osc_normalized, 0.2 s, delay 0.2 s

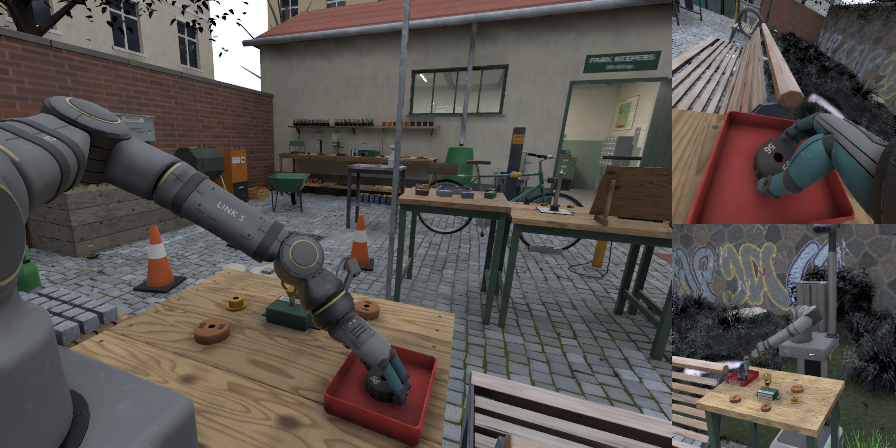R 406 -216 23, 33 -20 -92, -53 -85 -1, 54, tips 13 5 104, 18 72 105, 3 72 105. Base. Camera 0 -298 361, 90 36 -25, 38 -92 2

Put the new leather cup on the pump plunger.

[0.055, 0.018, 0.217, 0.000, 0.000, 0.069, -0.72, 0.000, 0.000, 0.000, 0.000, 0.000, 0.000, 0.000, 0.000, 0.000, 0.000, 0.000, 0.000]
